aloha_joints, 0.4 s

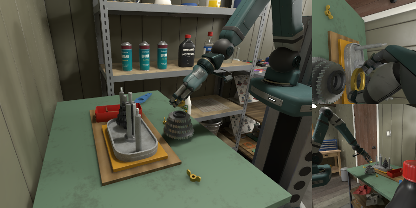R joints -18 15 130 -15 -42, 557 147 927, 45 -28 -85, 63 77 8, 49, tips 17 18 125, 21 80 126, 7 84 125. Torso joints 566. Camera 716 764 1176, -11 -92 -38, -99 12 1
[-0.309, 0.254, 2.261, -0.261, -0.741, 0.51, 0.017, 0.018, 0.125, 0.021, 0.080, 0.126, 0.007, 0.084, 0.125, 0.566]

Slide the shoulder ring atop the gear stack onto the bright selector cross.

[-0.316, 0.319, 1.990, -0.061, -0.745, 0.36, 0.017, 0.025, 0.124, 0.021, 0.074, 0.125, 0.007, 0.085, 0.125, 0.566]
